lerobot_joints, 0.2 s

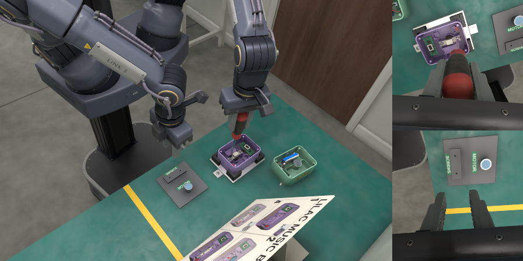R joints 8 33 19 110 -41 50 -42, 430 -175 962, -1 0 -100, 99 -16 -1, 30. L joints -26 54 4 71 -22 66 6, 530 -25 1008, 0 0 -100, -55 -83 1, 29. Torso joints 579. Base. Camera 769 -506 1624, -39 49 -78, 75 66 4
{"right_j1.pos": 8.4, "right_j2.pos": 33.1, "right_j3.pos": 19.5, "right_j4.pos": 109.7, "right_j5.pos": -40.8, "right_j6.pos": 50.2, "right_j7.pos": -42.4, "right_grip.pos": 28, "left_j1.pos": -25.6, "left_j2.pos": 54.0, "left_j3.pos": 3.8, "left_j4.pos": 71.2, "left_j5.pos": -22.4, "left_j6.pos": 66.2, "left_j7.pos": 5.7, "left_grip.pos": 26, "t1.pos": 578.8, "forward.pos": 0.0, "left.pos": 0.0, "turn_left.pos": 0.0}

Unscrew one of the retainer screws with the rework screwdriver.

{"right_j1.pos": 8.4, "right_j2.pos": 33.1, "right_j3.pos": 19.5, "right_j4.pos": 109.7, "right_j5.pos": -40.8, "right_j6.pos": 50.2, "right_j7.pos": -42.3, "right_grip.pos": 28, "left_j1.pos": -22.0, "left_j2.pos": 54.5, "left_j3.pos": 10.7, "left_j4.pos": 71.0, "left_j5.pos": -28.1, "left_j6.pos": 68.0, "left_j7.pos": -23.3, "left_grip.pos": 0, "t1.pos": 578.8, "forward.pos": -0.1, "left.pos": 0.2, "turn_left.pos": 0.0}
